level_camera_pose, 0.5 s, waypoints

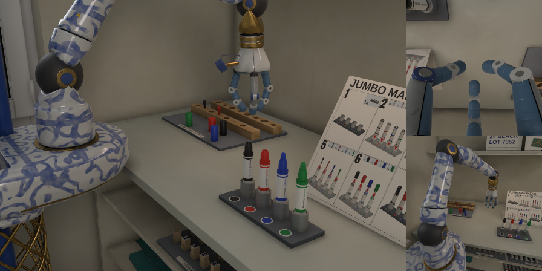R 117 341 1148, 2 100 -2, -3 2 100, 28, tips 0 -22 146, 19 11 146, -20 11 146. Base. Camera 522, 0 34 94, 100 1 0
R529585537502600498497502600028t500500500i500500500m500500500 B500500500

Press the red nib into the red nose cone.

R520593587500600500497500600029
